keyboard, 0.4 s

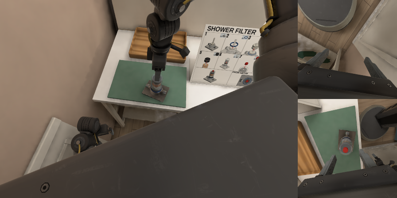R 39 437 346, 0 100 0, -9 0 -100, 70. L -280 774 132, -3 100 -5, -97 -4 -22, 110. Camera 1439, 0 90 43, 100 0 0

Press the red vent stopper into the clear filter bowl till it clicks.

R> a1 r35 s37
